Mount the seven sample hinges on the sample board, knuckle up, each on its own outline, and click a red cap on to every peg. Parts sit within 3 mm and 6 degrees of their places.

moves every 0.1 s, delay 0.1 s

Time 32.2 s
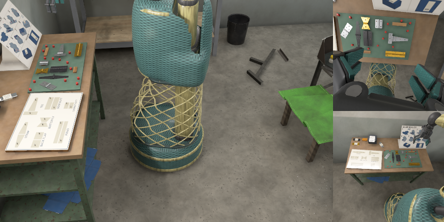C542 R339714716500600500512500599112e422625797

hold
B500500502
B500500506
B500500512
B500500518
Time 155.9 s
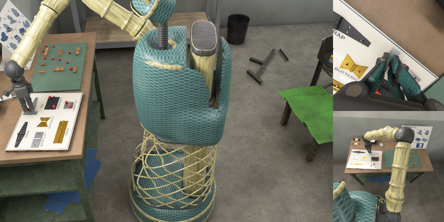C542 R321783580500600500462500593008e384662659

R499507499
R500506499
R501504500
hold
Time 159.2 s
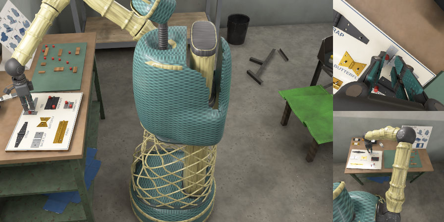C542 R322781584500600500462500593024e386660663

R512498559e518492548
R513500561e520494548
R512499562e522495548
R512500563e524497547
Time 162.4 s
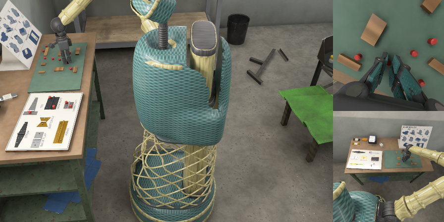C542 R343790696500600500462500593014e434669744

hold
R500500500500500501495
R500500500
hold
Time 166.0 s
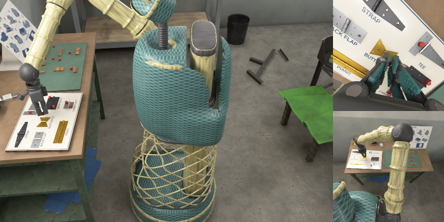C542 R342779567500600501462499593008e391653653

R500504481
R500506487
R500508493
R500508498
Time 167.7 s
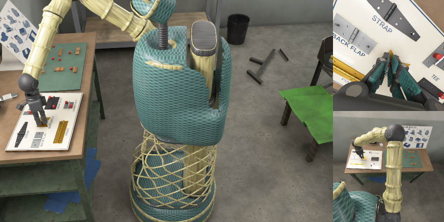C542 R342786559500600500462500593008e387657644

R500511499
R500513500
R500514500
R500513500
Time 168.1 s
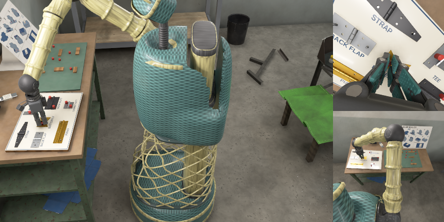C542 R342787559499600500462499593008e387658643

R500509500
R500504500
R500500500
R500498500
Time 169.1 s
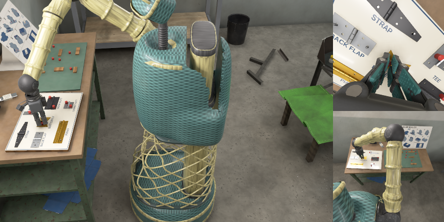C542 R342787559500600500462500593011e387657643

hold
hold
hold
R501492501500500500504
R501483506e505493512
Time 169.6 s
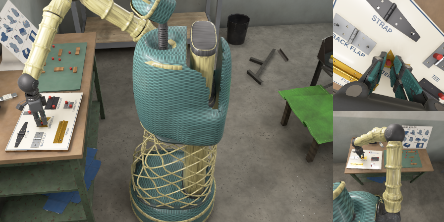C542 R342786559500600500462500593020e388657644

R502482522e508490525
R503488540e510489536
R504494554e512490545
R505497561e514491549
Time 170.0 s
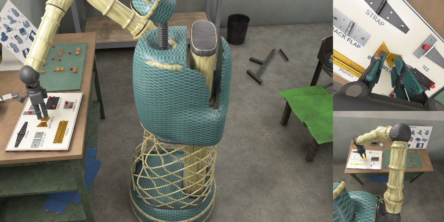C542 R343780568500600500462500593024e391653654

R505499564e516493551
R505499564e518495551
R505500564e519497550
R505500564e521498549
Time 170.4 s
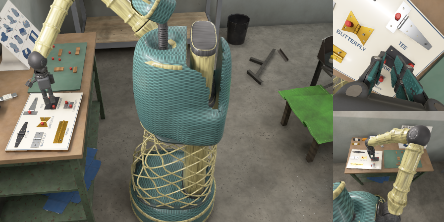C542 R345779596500600500462500593024e398650676

R505500564e523500549
R505500564e525502549
R505499564e527503548
R505499563e528505547
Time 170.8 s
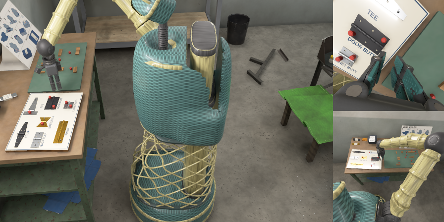C542 R347779624500600499462500592024e408650699

R504499560e528507543
R505500557e528508539
R504500552e526508535
R503499547e524508531
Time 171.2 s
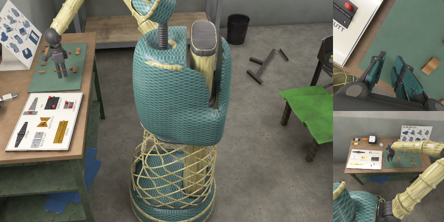C542 R350779650500600499462501592024e421653719

R502499542e522507526
R502500538e520507522
R502500533e517507518
R502501528e514506515
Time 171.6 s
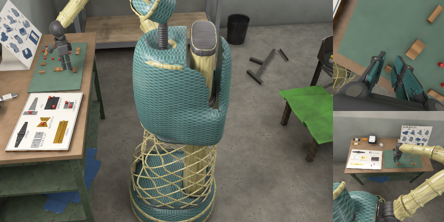C542 R351779669500600499462501592024e431657732

R501503522e510505511
R501504516e506505508
R501506508
R500507502
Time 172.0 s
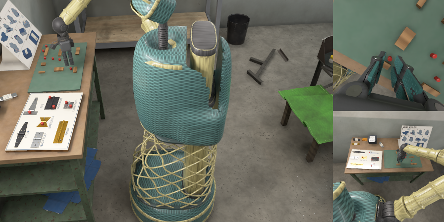C542 R352780679500600500462500592024e436660738

hold
hold
hold
hold
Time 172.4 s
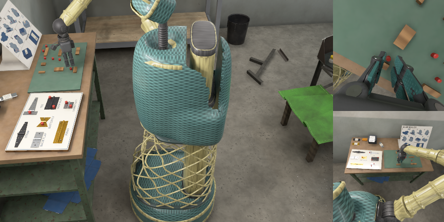C542 R352782680500600500462500593024e435660738

hold
hold
hold
R500500499
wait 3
R500507500500500500496
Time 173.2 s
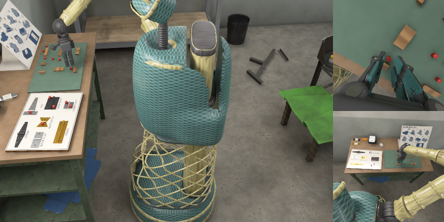C542 R352782680500600500462500593024e435660738

R500514500
R500516499
R500513499500500500494
R501508500
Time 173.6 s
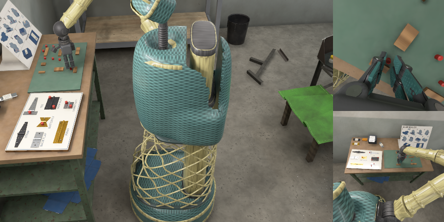C542 R352787680500600500462500593020e432661737

R501504500
R500502500
hold
hold
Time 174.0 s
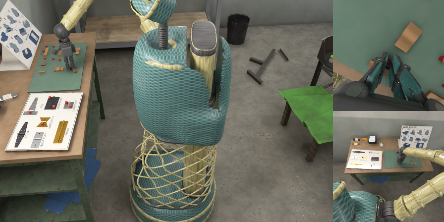C542 R352790680500600500462500593014e431662737

R500501500500500500495
Re500503503
hold
hold
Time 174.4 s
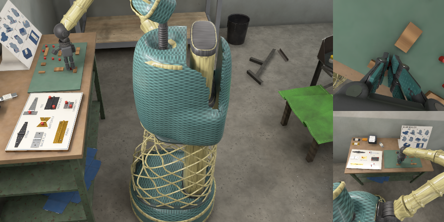C542 R352790680500600500462500593010e431663737

hold
R500500499500500500495
R500500499500500500495
R500500499500500501495
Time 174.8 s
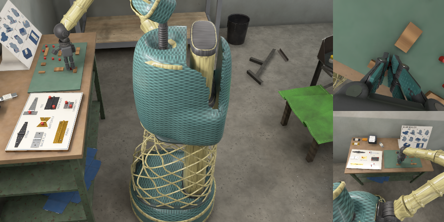C542 R352790680500600500462500593009e431663737

hold
R500500500500500500500
hold
hold
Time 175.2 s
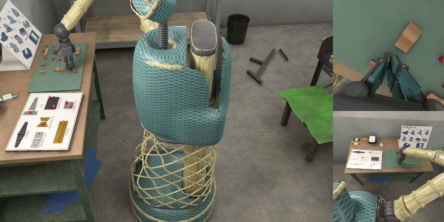C542 R352790680500600500462500593008e431663737

R500492499
R500482497
R499475486500502500500
R498474472500505500500e496484483
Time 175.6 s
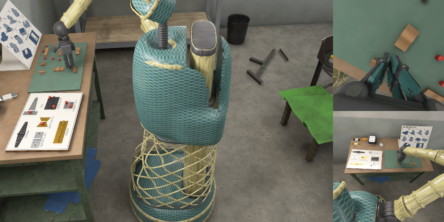C542 R352785679500600500462500593008e433661737

R496483455501508500500e483482471
R495492444500509500500e472482460
R494498439500510500500e468483454
R494500437499510500500e468486453
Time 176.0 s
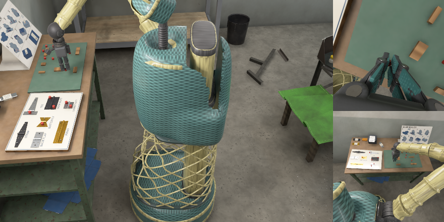C542 R350778658500600501474499596008e427653725

R495501437499510500500e470488451
R495500438499510500500e472490450
R494500437499511500500e475491449
R494500437499511500500e476493448
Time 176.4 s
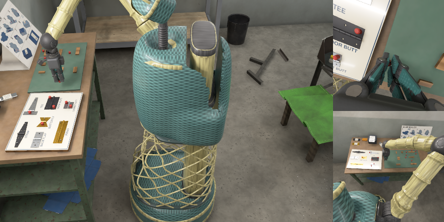C542 R348778631500600501489499599008e413647702

R494500438499510500500e479495449
R494500440499510501500e481497450
R495501443499509501500e484499452
R495500447499509500500e487500455
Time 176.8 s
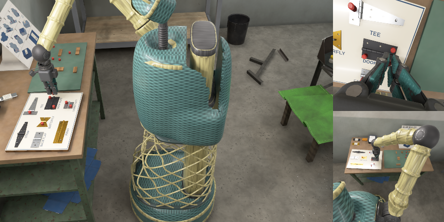C542 R345779605500600501505499600008e404644679

R496500451499508500500e489501459
R496500456500507500500e491502463
R496501461500507500500e493503467
R497501465499506500500e494503471
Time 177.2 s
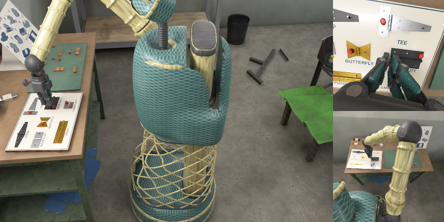C542 R344779584500600501516499599008e399645660

R497501470499505501500e496503475
R498502474500504501500e496504479
R498505480500502500500e495505483
R498506486e495504487
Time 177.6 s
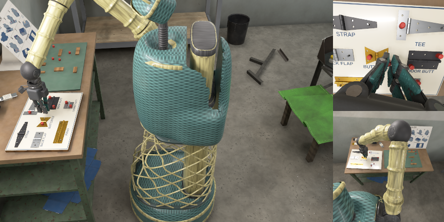C542 R343780571500600501523499597008e397646648

R500507493e496504493
R500507498
R500504500
hold
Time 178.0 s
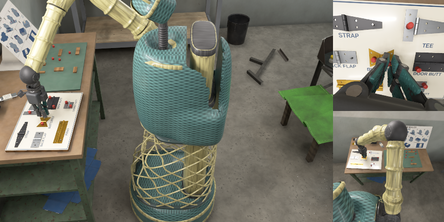C542 R342783569500600500523500597008e395648644

hold
R500502500
R500505500
R500507499
R500507499
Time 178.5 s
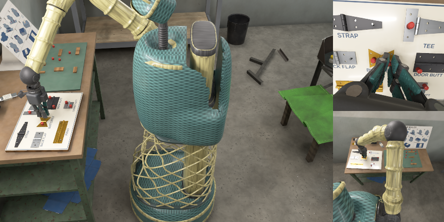C542 R342784569500600500523500597008e395649643

R500504500
hold
hold
R500499500
R500496500
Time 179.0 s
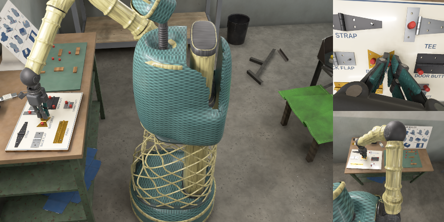C542 R342785569500600500523499597008e394649643

hold
hold
R500503500
R500506499
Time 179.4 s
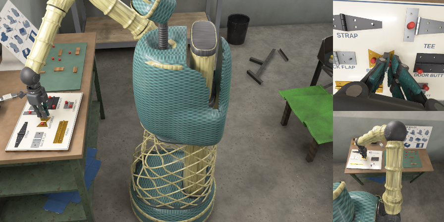C542 R342784569500600500523500597008e395649643

R500505500
hold
hold
hold
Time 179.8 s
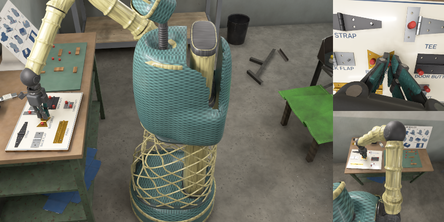C542 R342786569500600500523500597008e394649642

R500504499
R500509499
R500511499e495506499
R500512499
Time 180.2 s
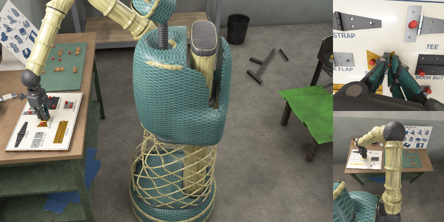C542 R342787569500600501523499597008e394650642

R500514499
R500513499
R500509499
R500504499
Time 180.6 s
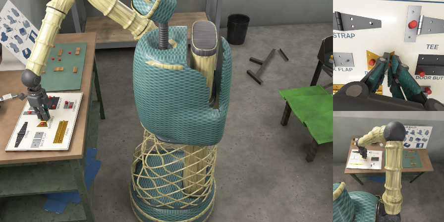C542 R342787569500600501523500597008e393650642

R500500499
R500498499
R500497499
hold
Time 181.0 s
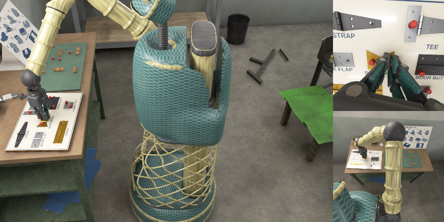C542 R342787569500600501523499597008e394650642

hold
R500497499500501500512
hold
hold
hold
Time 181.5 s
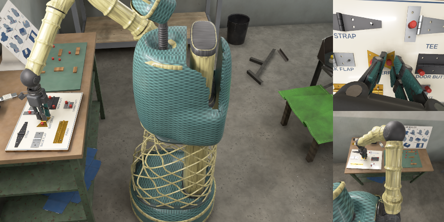C542 R342786568500600501524499597020e394649642

R500500500
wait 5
R501500501
hold
R500500500
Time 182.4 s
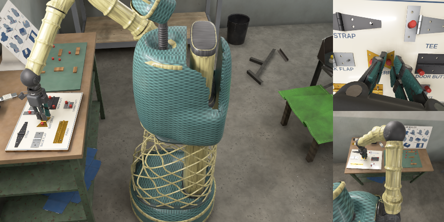C542 R342786569500600501524499597020e394649642

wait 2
R500491502500499500504
R500483507
R498483523e508491525
R496488540e507493537
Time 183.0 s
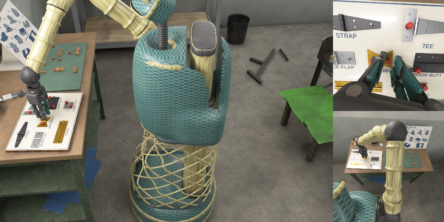C542 R342782570500600501523499597024e396648644

R495495554e508494544
R494498561e510496547
R494499563500501500500e511498548
R494499564e512499548
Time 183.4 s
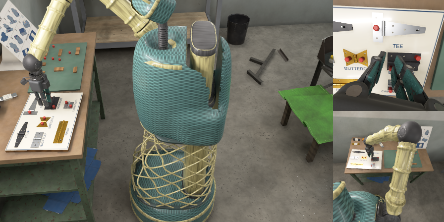C542 R340779592500600500523500597024e399645663

R494500564e513500546
R494500564e514502545
R494499564e516504545
R494499564e517505544
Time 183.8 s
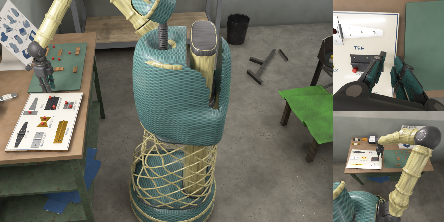C542 R337779620500600499524501597024e405646684

R494500564e517506542
R494500563e518508541
R494499563e519509540
R494499563e519510538
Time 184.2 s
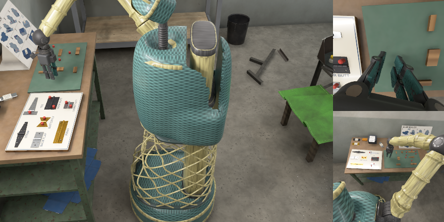C542 R335779648500600499524501597024e412649704

R494499560e518510534
R494499556e517510530
R494499551e516510526
R496499547e514510523
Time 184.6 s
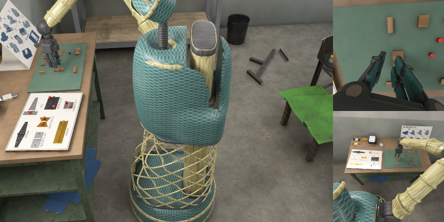C542 R332779675500600499524501597024e420654720

R496499541
R496499537
R496500532
R497501527e507508513
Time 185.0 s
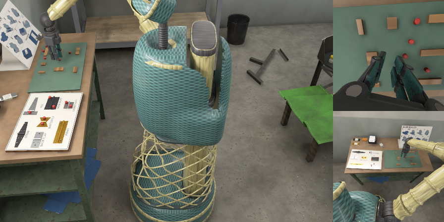C542 R331779694500600500524500597024e426658729

R498503521
R499504516
R499505508
R500506502
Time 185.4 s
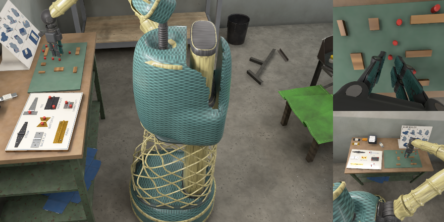C542 R330781704500600500524500597024e428662734

R500504500
R500501499
hold
hold
